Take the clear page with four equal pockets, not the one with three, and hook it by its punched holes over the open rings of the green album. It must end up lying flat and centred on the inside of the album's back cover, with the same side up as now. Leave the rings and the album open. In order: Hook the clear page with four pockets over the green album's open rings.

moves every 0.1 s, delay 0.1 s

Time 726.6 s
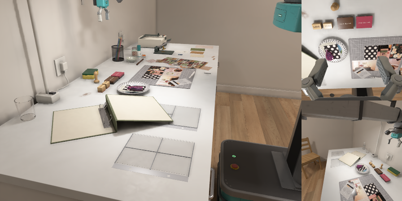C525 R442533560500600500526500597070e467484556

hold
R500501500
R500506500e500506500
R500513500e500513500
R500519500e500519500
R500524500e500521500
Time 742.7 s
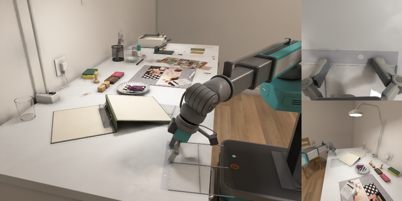C525 R514609398461592500509504600069e551564415

R476500507
R476500508
R477500508500501500500
R480500507500503500500
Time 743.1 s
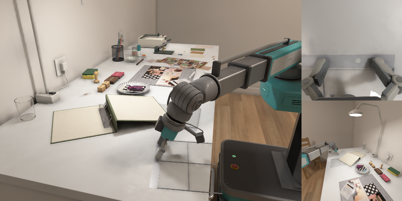C525 R504609401461592500510504599069e542564417

R495500502500508500500
R506500499500510500500
R507500498500506500500
hold
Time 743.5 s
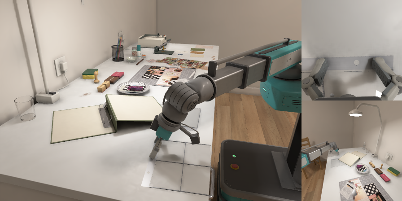C525 R504609401461592505520504598069e541564416

hold
R500500500
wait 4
R500500500501500499500
R501501499
R505501499501503499500
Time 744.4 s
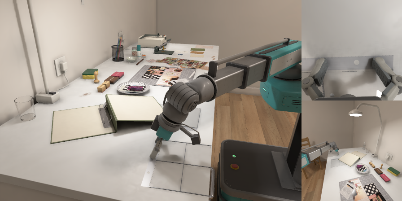C525 R504609401462592505520503598069e541564415

R510501497501507499500
R517501495500512499500
R522501492500515499500
R524501490500517499500
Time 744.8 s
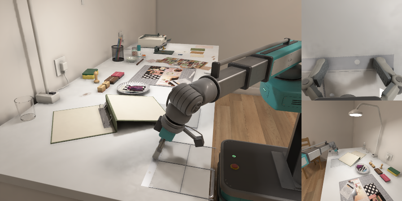C525 R508609400463592511533502594070e545564411

R524501488500517500500
R522501488500517500500
R521501487500517499490
R516501488499514499490
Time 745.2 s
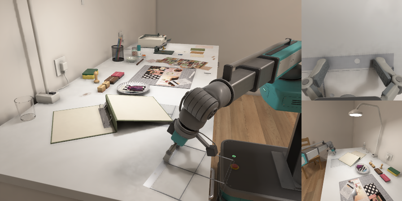C525 R518609396467592520556502583070e552565403

R512501490499510500490
R507501494
R504501496500501499504
R502502496500500498508
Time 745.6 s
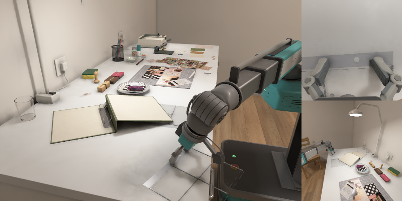C525 R522609394469592523565503576065e554564401

hold
R502502497
R502502497500499499506
hold
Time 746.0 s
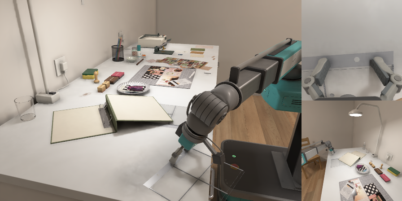C525 R522609393470592523566503575067e553564401

hold
R502499497503499502510
R502496497506499506500
R502491498509500510500
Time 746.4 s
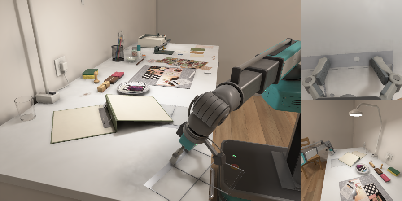C525 R522609393465590527565502576069e556565399

R501486499509499512500
R501488493503496512500
R501492486496492511500
R502494482492489510500
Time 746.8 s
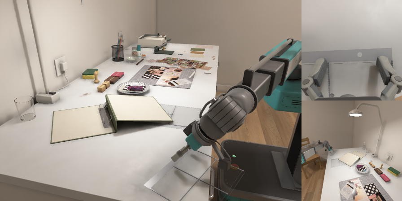C525 R523604390449581528560510579070e563564396

R503495480490488509500
R505494479488488509500
R506493479488488509500
R507491479488488508500
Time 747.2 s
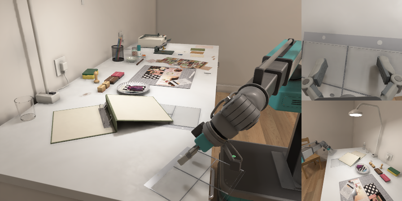C525 R525601380435576504542531585070e571564399

R509490479488487508500
R511488479488487508500
R512487479488488508500
R514485479488488508500
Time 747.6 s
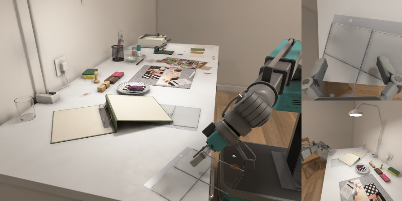C525 R529597371428566479521550584070e579564402

R516485480488487508464
R520487481489487505500
R524491480489486501500
R526495479490485497500
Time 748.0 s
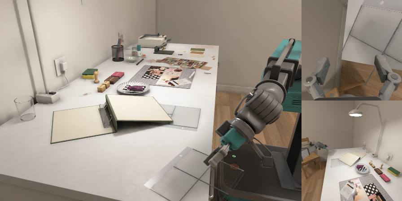C525 R538591362431555454501565576058e586564406

R527498480491485494500
R529498481490485493500
R529496482490485493500
R529493482489485494500
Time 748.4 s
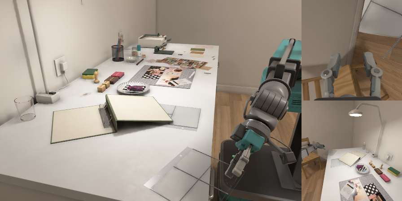C525 R551590354448553432492576565034e589564408

R528490483488486494500
R527486484486488494500
R525483486485489495500
R523480488484491495500
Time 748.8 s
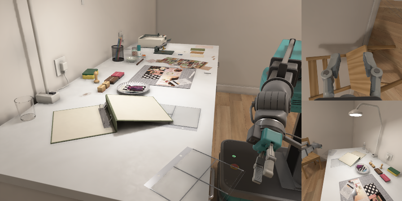C525 R563584347466541415489588547034e592564410

R520477490483493496500
R516475493483495496500
R512474497483497496500
R507475500484501497500
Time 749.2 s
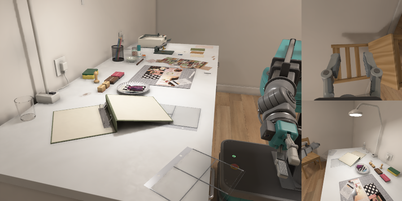C525 R570574344475520405492597522034e595564412

R504477503485503497500
R501480507486506497500
R496484512489511497500
R493489518492515497500
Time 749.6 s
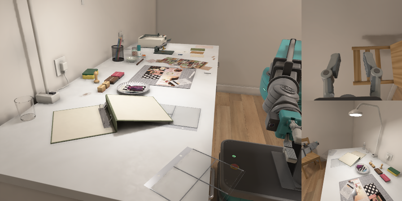C525 R570566347466503406498600504034e599564415

R492495523496517498500
R492499527499518499500
R493500530500519500500
R494500529500518500500
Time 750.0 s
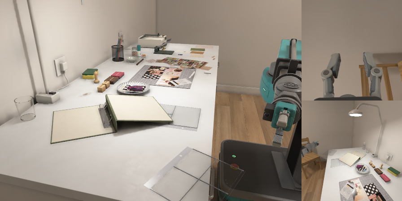C525 R567565359442500418500600500034e607564421

R496500523500514500500
R497500515500509500500
R499499507
hold
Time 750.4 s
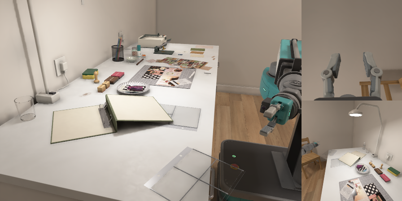C525 R565565366431500428500600500034e610564423

R500500500
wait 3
R500504500e500505499
R500510500e500511499
R500516500e500517499
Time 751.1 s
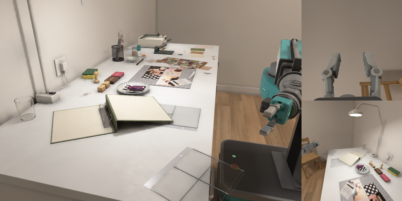C525 R565566366431500428500600500034e610566423

R500521500e500519499
R500526500e500522499
R500528500e500522499
R500527500e500522499
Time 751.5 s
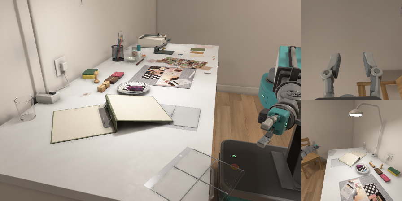C525 R565575366431501428501600501034e610576423

R499525500e500522499
R499525500e500522499
R500525500e500522499
R500524500e501522500
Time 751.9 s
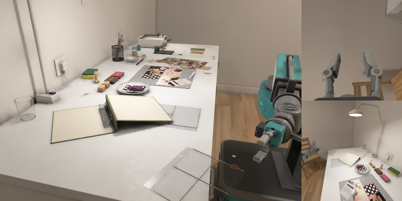C525 R565586366431502428501600502034e610586423

R500525500e501522500
R500525500e501521500
R500525500e501522500
R500524500e501522500
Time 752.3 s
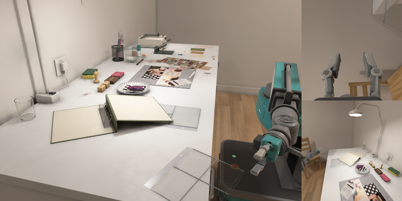C525 R565596366431502428501600502034e610596423

R500523500e501522500
R500524500e501522500
R500523500e501522500
R500518500e501522500
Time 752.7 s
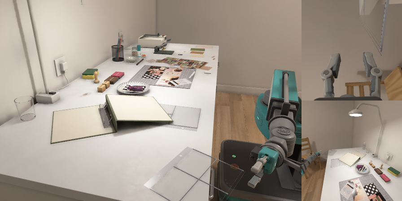C525 R565605366431502428501600501034e610606423

R500512500e500514500
hold
hold
hold
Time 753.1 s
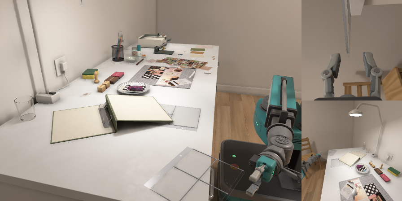C525 R565610366431500428500600500034e610610423

hold
R493500507
R486500513
R483499517
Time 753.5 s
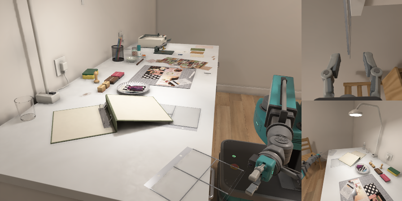C525 R563610368431500428500600500034e608609426

R483499517
R486499513499501500500
R491500508500501500491
R495500505
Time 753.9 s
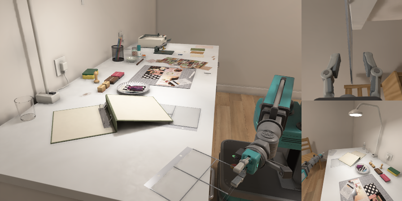C525 R556609374430500428500600500034e603609430

hold
hold
R499500500500500500475
hold
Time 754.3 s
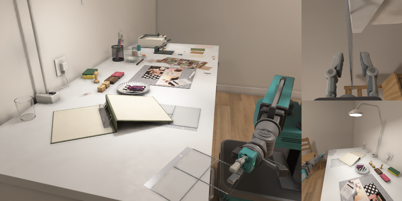C525 R556610375430500428500600500024e603609431

hold
hold
hold
hold
